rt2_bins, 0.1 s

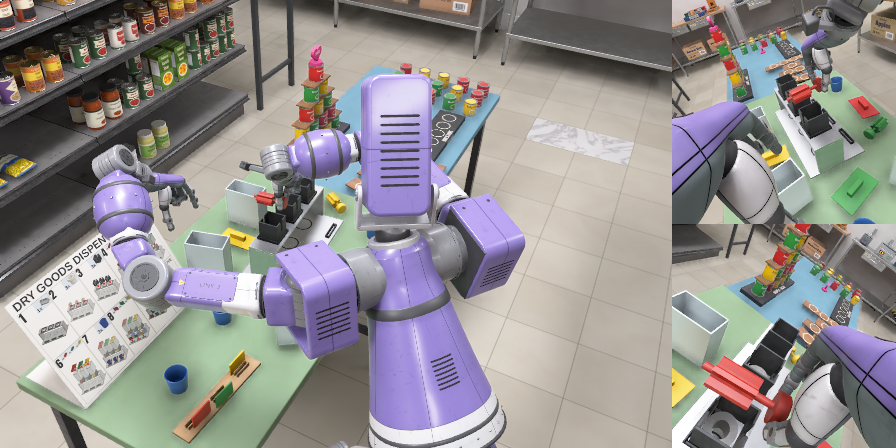R 554 48 242, 5 5 -100, 71 -71 0, 18, tips 15 22 124, 15 65 125, 7 45 63, -10 42 56. L 519 323 311, -23 -18 -96, -60 80 0, 55, tips 15 1 124, 15 -94 125, 6 -43 74, -10 -40 66. Base. Camera -688 543 1248, 69 -36 -63, -45 -89 3

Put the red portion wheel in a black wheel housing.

0 128 128 128 128 128 128 249 128 128 128 128 128 128 128 128 128 128 128 128 128 128 128 128 128 128 110 128 128 128 128 128 128 128 128 128 128 128 128 123 134 125
